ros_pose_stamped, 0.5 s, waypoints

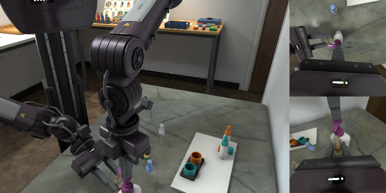R 502 18 94, 79 39 -48, 41 -91 -5, 27. L 545 28 168, 1 0 -100, 93 36 0, 0. Base. Camera 898 -110 573, -77 42 -47, 48 88 -1
right_pose: {position: {x: 0.5021, y: 0.0177, z: 0.0940}, orientation: {x: -0.844, y: -0.169, z: -0.493, w: 0.130}}
right_gripper: {position: 0.0267}
left_pose: {position: {x: 0.5455, y: 0.0284, z: 0.1682}, orientation: {x: 0.567, y: 0.824, z: 0.002, w: 0.002}}
left_gripper: {position: 0.0000}
base: {forward: 0.0000, left: 0.0000, turn_left: 0.000}

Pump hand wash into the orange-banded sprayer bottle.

right_pose: {position: {x: 0.5015, y: 0.0176, z: 0.0945}, orientation: {x: -0.843, y: -0.169, z: -0.494, w: 0.130}}
right_gripper: {position: 0.0168}
left_pose: {position: {x: 0.5449, y: 0.0287, z: 0.1488}, orientation: {x: 0.567, y: 0.824, z: 0.002, w: 0.002}}
left_gripper: {position: 0.0004}
base: {forward: 0.0000, left: 0.0001, turn_left: 0.000}
